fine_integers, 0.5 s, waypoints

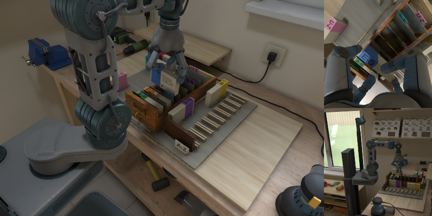R 465 -126 198, 2 7 -100, -16 -98 -7, 119, tips 0 -68 159, 21 0 124, 0 70 159, -21 0 124. Base. Camera -105 -494 604, 63 42 -65, 57 -82 2
46490,-12612,19787,-30641,2459,-197,11934,0,-6837,15853,2084,0,12417,0,6997,15896,-2078,0,12404,0,0,0

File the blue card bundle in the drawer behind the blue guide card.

46496,-12679,17149,-30604,2418,-157,10506,0,-5432,15894,2079,0,12485,0,5003,15893,-2079,0,12485,-9,0,-10
